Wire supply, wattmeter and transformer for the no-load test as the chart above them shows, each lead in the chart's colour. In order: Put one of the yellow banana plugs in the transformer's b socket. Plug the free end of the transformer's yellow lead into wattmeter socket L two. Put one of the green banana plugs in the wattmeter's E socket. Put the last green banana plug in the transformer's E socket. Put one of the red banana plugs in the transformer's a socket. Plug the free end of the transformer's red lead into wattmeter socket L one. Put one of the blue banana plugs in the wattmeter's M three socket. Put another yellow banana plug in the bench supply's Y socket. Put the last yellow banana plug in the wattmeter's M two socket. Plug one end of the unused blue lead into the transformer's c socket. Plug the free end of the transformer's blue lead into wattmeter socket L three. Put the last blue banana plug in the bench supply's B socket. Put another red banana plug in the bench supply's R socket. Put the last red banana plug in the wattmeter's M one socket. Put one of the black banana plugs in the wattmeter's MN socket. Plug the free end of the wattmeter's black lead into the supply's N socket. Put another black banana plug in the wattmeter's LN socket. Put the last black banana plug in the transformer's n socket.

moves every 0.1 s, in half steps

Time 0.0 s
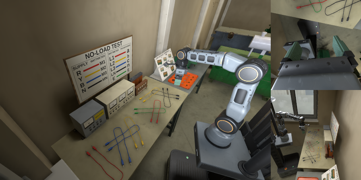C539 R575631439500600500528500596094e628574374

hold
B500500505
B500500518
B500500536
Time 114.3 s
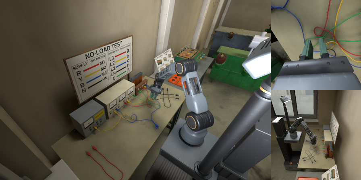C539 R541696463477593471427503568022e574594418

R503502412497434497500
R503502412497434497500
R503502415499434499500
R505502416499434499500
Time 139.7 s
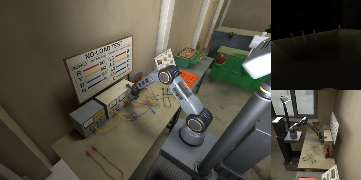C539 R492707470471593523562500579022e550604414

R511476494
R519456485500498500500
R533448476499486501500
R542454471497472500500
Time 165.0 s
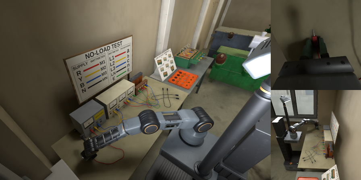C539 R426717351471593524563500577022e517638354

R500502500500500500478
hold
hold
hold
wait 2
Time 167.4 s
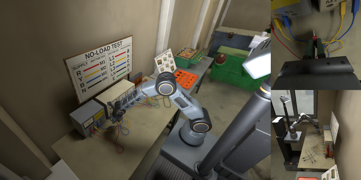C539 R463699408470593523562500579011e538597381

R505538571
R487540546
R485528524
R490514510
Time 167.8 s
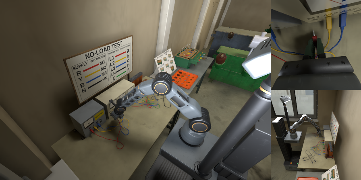C539 R462707418470593523562500579011e535602388

R496506502
hold
R500500500
hold
hold
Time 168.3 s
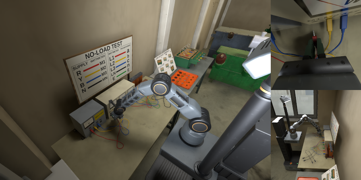C539 R461707419470593523562500579011e534603388

hold
R499500501
R497498506
R499498510
R497498511
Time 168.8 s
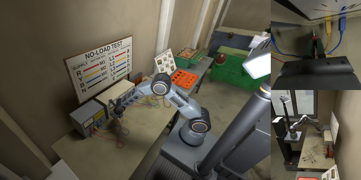C539 R461707420470593523562500579011e534603388

R496498510
R496498510
R496498510
R496498510
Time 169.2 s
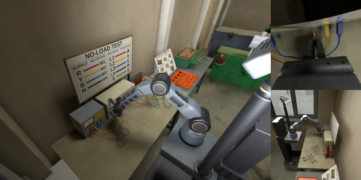C539 R460707422470593523562500579011e534604389

R495498509
R493500507
R492500506
R492500506
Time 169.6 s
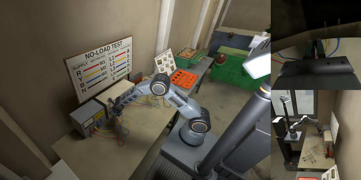C539 R459707424470593523562500579011e533605390

R490500507
R490500507
R489500509
R488502510
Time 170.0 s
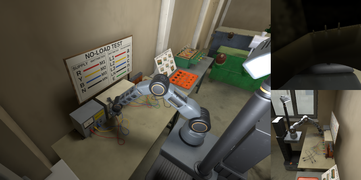C539 R457706425471593523561500579011e533606391

R489502509
R488502513
R485502513
R483502515
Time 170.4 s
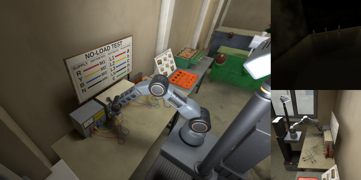C539 R456706426471593522561500579011e532607391

R486500512
hold
hold
R494500506
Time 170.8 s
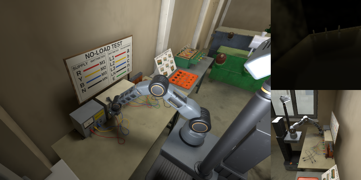C539 R456706426471593522561500579011e532608392

R500500500503500503511
R501498499
R503498500
R501498499
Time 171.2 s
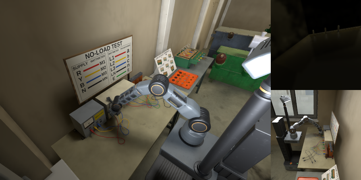C539 R456706426471593523562500579022e532607391

hold
hold
R501496499
R508478494
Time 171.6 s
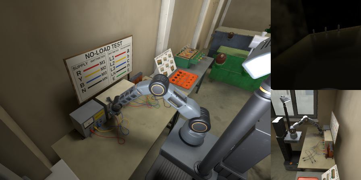C539 R457706425471593523561500579022e532607391

R519458488
R539450490500504500500
R555456503500508500500
R574472532499512499500
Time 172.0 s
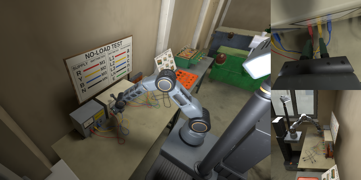C539 R464697424471592524564500577022e539597389

R589488560499518499500
R597500575500522500500
R598502579500522500500
R598502579500522500500
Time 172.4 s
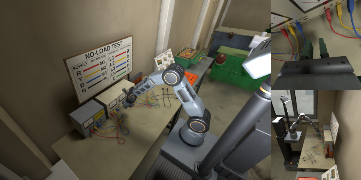C539 R484696438474593528574500567022e549591394

R598502579500522500500
R598502579501522499500
R598504579500524497500
R597504581500524500500
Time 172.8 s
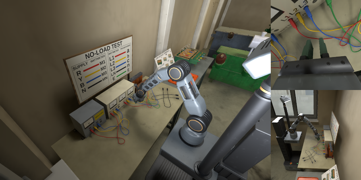C539 R507696457480593532585500552022e558589400

R597502581500522500500
R598502579501522499500
R597502578501522499500
R598502579501522499500
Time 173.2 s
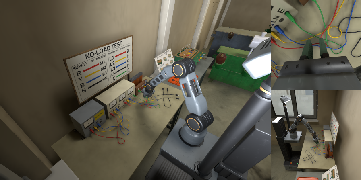C539 R528697474485593535593501538022e566589407

R597502581501522499500
R597502581500524500500
R598504579500524500500
R598502579501522499500
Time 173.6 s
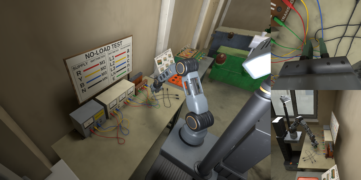C539 R549697490491593536598501522022e574592415

R598502579500522497500
R598502579501522499500
R598504579500522500500
R598506579500524500500
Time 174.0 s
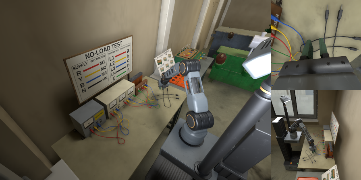C539 R570698507497593537600501506022e582597424

R597508578501522499500
R587516571501520499500
R574522559501518499500
R546526538500512500500
